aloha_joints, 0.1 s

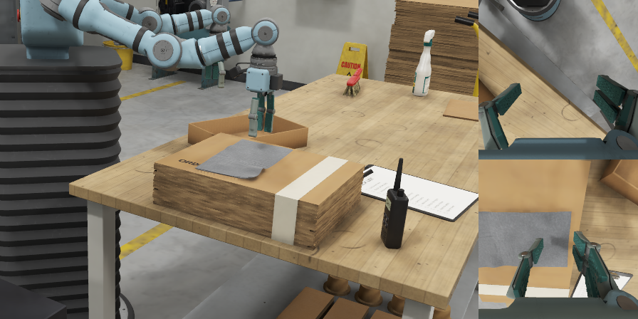R joints 60 30 50 14 -112 21, 487 -450 150, -1 -2 -100, 67 75 -2, 53. L joints 63 0 41 0 -104 0, 552 212 106, 0 0 -100, 0 100 0, 120. Torso joints 410. Camera -13 -1875 588, 29 90 -33, 96 -28 6
[1.095, 0.000, 0.712, -0.001, -1.807, 0.001, 1.00, 1.045, 0.521, 0.872, 0.250, -1.961, 0.367, 0.44, 0.410]

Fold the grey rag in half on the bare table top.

[1.094, -0.001, 0.714, -0.001, -1.808, 0.001, 1.00, 0.982, 0.511, 0.908, 0.275, -1.921, 0.397, 0.45, 0.410]
